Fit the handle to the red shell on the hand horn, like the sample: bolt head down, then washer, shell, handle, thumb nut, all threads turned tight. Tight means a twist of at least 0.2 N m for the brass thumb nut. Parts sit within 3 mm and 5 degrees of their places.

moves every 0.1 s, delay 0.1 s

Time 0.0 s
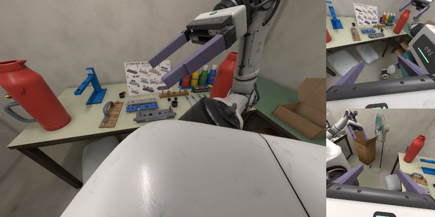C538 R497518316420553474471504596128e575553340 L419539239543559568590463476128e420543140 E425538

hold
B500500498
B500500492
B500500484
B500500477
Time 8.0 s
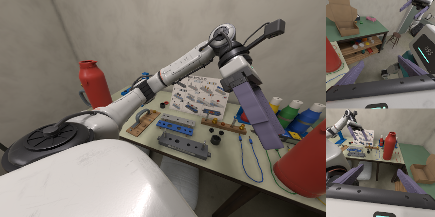C535 R570519179530553579592504462128e539554103 L558541290528560425426464443128e477544352 E554535

L472508523504486501500
L469509526505484501460
L467509528505483501460
L466511529505482502460
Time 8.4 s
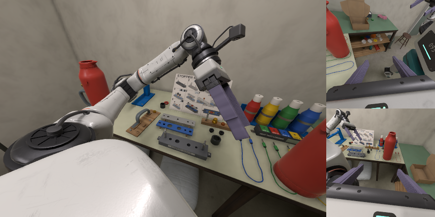C535 R570519179530553579592504462128e539554103 L547544299541565436439467428088e459544353 E554535

L465513529505482502460
L465515529505483503470
L465517529504483503500
L465520530504483503500
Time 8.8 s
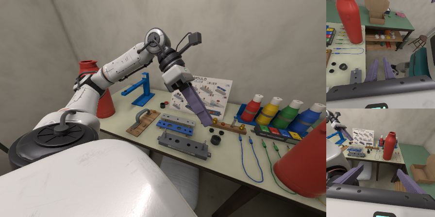C535 R570519179530553579592504462128e539554103 L530551313556571457466472410018e421534342 E554535

L464522530505483503500e444467452
L464525530505482504500e453473450
L464528531504482504500
L464530530503482504500
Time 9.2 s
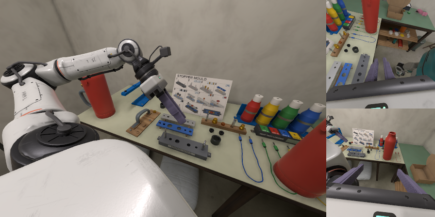C535 R570520179530553579592504462128e539555103 L514562326562576478493477403018e399522320 E554535

L464531529503483504500
L464532529504483505500
L463532529503483505500
L463531528503483505500
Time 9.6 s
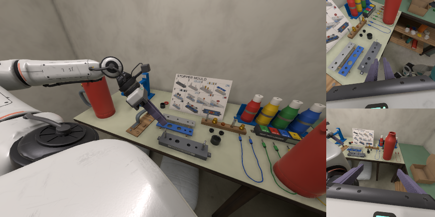C535 R570520179530553579592504462128e539555103 L498576339560580498520482404018e392515303 E554535

L463531529503483506500e496489479
L462530528502482506500
L462530528501482505500
L462529528501482506500
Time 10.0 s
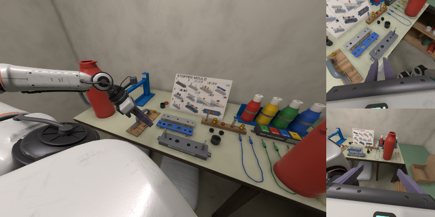C535 R570519179531553579592504462128e539554103 L482589352552584515546487412018e391510295 E554535

L461529529501482506500
L460529528501482506500
L460528528501482506500e508490512
L461527528501482506500
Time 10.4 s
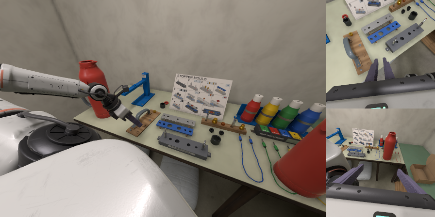C535 R570519179530553579592504462128e539554103 L466601363541587527567492426018e393505297 E554535

L462528527500483505500
L469528523500486504500
L479527520501490504500
L490524514501494503500
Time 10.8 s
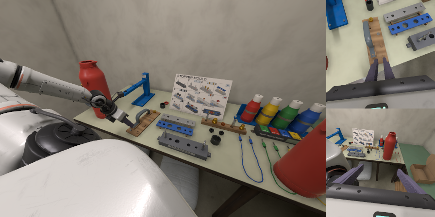C535 R570520179530553579592504462128e539555103 L450613374527589536583497444018e397504305 E554535

L497519509500497501500
L500510505
hold
hold
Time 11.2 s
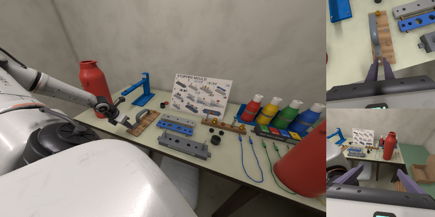C535 R570520179530553579592504462128e539555103 L448622379523590538586500449018e399508312 E554535

hold
hold
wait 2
L497503503500499500500
L495507505
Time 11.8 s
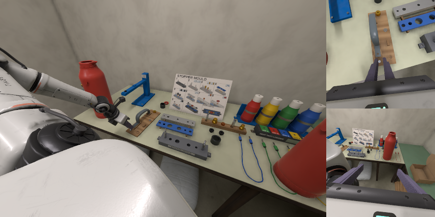C535 R570520179530553579592504462128e539555103 L447622379522590538586500450018e399508313 E554535

L498510505
L502512505
L502511505
L502509504
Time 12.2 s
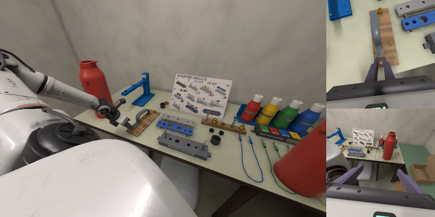C535 R570520179530553579592504462128e539555103 L447626381522590538587500450018e399511315 E554535

L501505503
hold
hold
L500500499500500501481
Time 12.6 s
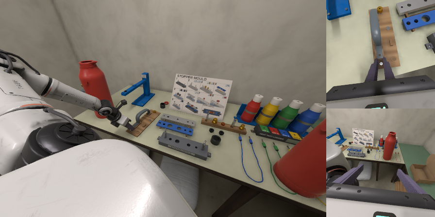C535 R570520179530553579592504462128e539555103 L448628382522590538587500450018e400513317 E554535

hold
hold
hold
hold
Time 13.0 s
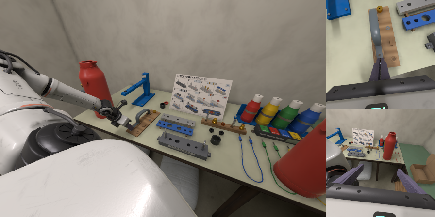C535 R570520179530553579592504462128e539555103 L448628382521590538587500450004e400513317 E554535

hold
hold
hold
L499500500
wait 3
L500491500
L499481501500499500500
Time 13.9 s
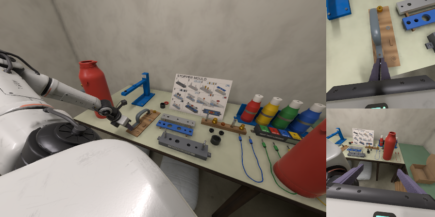C535 R570520179531553579592504462128e539555103 L447628382521590538587500450004e400512316 E554535

L499474504500497500500
L499470507500495500500
L497464514500491500500
L495459520500486500500
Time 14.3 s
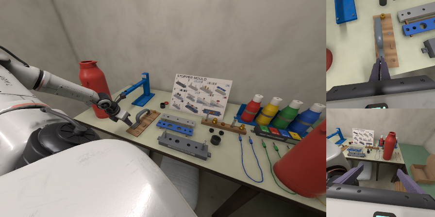C535 R570520179531553579592504462128e539555103 L447616385519590539590501456004e399506311 E554535

L495456523500484500500e500494494
L495456524500483500500e501496497
L494459525501482500500
L494462525501482500500
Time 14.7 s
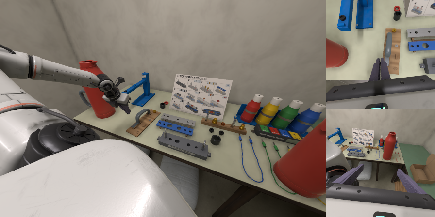C535 R570519179531553579592504462128e539554103 L444596395509590543598500479004e400503310 E554535

L495465524500482500500
L494469524500482500500
L494474525501482500500
L494477524501483500500
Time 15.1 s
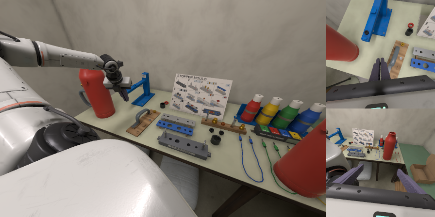C535 R570519179531553579592504462128e539554103 L442582404498590543600500504004e403502314 E554535

L494481524501483500500
L494484525500482500500
L495488525500482500500
L495491524501483500500
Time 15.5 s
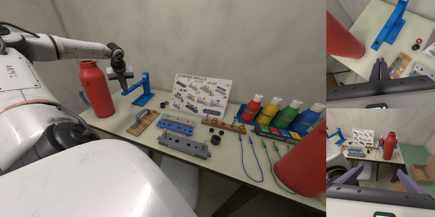C535 R570519179531553579592504462128e539554103 L439573416485590540594500534004e412505326 E554535

L494494524501483500500
L494497523501483500500
L495503520501485501500e519514521
L496508517501488501500
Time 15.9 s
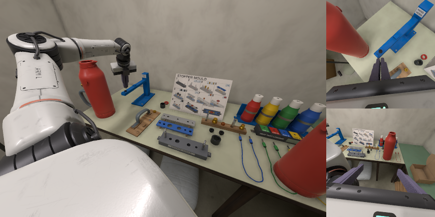C535 R570519179531553579592504462128e539554103 L437571426475590535582500558004e420510337 E554535

L497512512501492500500
L498514507
L499509503
hold
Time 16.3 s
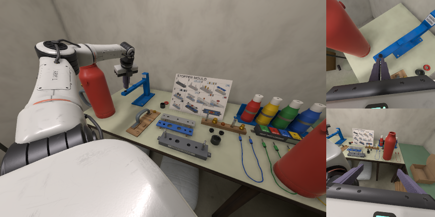C535 R570519179530553579592504462128e539555103 L435576430471590533575500566004e424513340 E554535

hold
hold
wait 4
L496502505
L492505510
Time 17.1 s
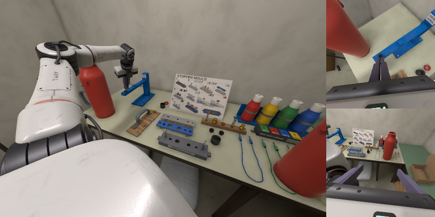C535 R570519179530553579592504462128e539554103 L435577431471590534576500565004e423513340 E554535

L489507512
L489507513
L492507510
L495508507
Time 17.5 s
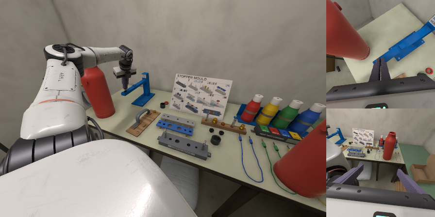C535 R570519179530553579592504462128e539554103 L431579435472590533576500565004e426515342 E554535

hold
hold
hold
hold
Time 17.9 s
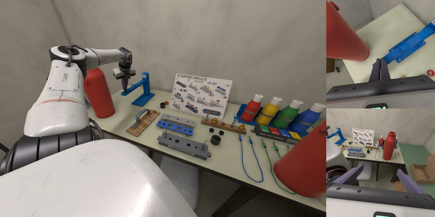C535 R570519179531553579592504462128e539554103 L430581437471590534576500565004e427516343 E554535

hold
L500501500
hold
L500502500
L500503500
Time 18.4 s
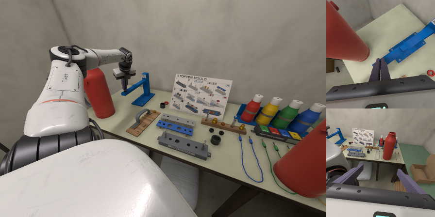C535 R570519179531553579592504462128e539554103 L430582437471590534576500565004e427516343 E554535

L499504500
L499505500
L500506500
hold
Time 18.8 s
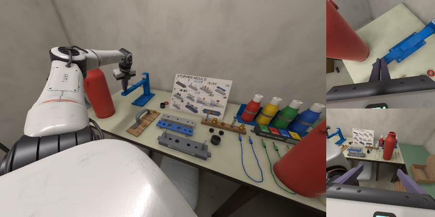C535 R570520179530553579592504462128e539555104 L430582438471590534576500565004e427516343 E554535

L500501501
L499499501
hold
hold
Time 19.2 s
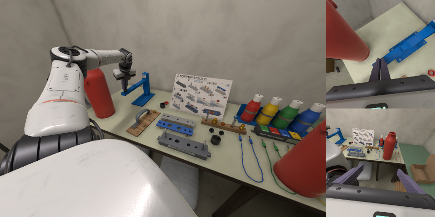C535 R570519179531553579592504462128e539555103 L430583437472590533576500565004e427516343 E554535

hold
hold
L500499500500500500514
hold
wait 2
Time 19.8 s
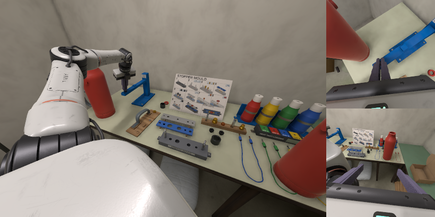C535 R570519179530553579592504462128e539554103 L430582437472590533576500565018e427516343 E554535

hold
hold
L500498500
L500490499
L502482498
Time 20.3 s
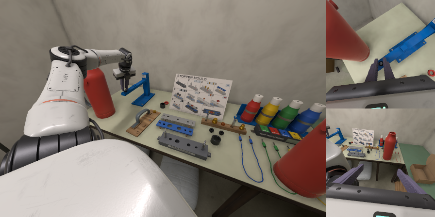C535 R570519179530553579592504462128e539554103 L430580437472590533576500565018e427516343 E554535

L505477496500501500500
L509480493500503500510
L518496489500507500500
L528514485500512500500
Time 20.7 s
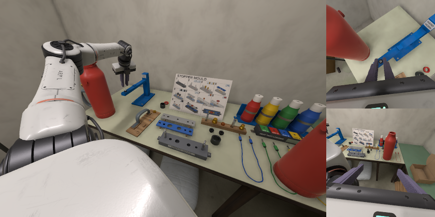C535 R570519179531553579592504462128e539554103 L434574434474590535579500561018e425513340 E554535

L535525481500514500500
L537528478500515500500
L538527475499515500500
L538525473499514500500
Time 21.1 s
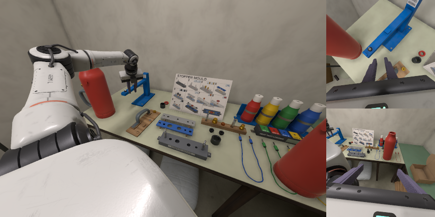C535 R570519179531553579592504462128e539554103 L448584426481590540590500544028e419515338 E554535

L537524471499513499500
L537522471499513499500
L538521470500513500500
L538522470500514500500
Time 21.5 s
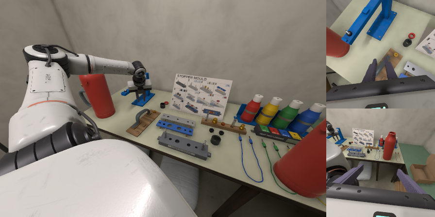C535 R570519179531553579592504462128e539554103 L467595411490590543598500522028e418515337 E554535

L537523471499514499500
L531525475499514499500
L515530487500515500500
L499536499500516500500
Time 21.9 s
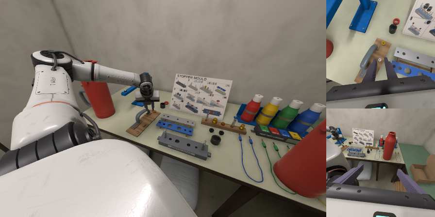C535 R570519179530553579592504462128e539554103 L480605402499590544600500503028e418518338 E554535

L492535508500513500500
L491530511500508500500
L494526510
L497519508500501499500
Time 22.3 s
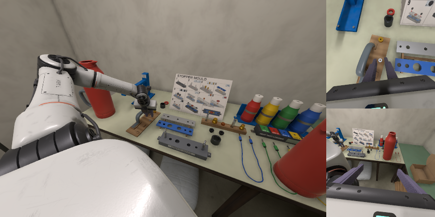C535 R570519179530553579592504462128e539554103 L476619405505590543599501487028e418521339 E554535

L500510504500501499500
hold
hold
hold
hold
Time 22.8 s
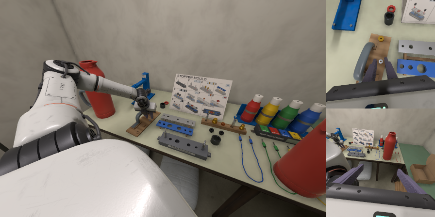C535 R570519179531553579592504462128e539554103 L476623406507590543599499486028e418525340 E554535

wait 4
L500499501
hold
hold
L501500500
L501502501
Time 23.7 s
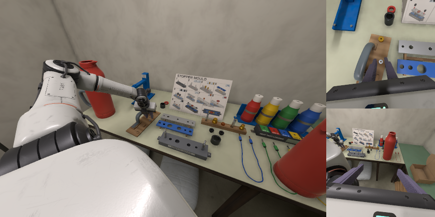C535 R570519179530553579592504462128e539554103 L476623406507590543599500486028e418525340 E554535

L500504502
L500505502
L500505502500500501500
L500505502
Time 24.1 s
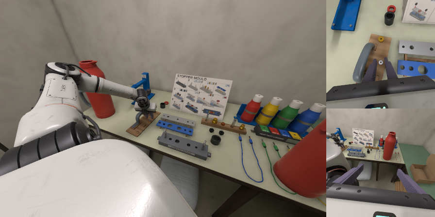C535 R570519179530553579592504462128e539554103 L477625407506590543599500486028e419528340 E554535

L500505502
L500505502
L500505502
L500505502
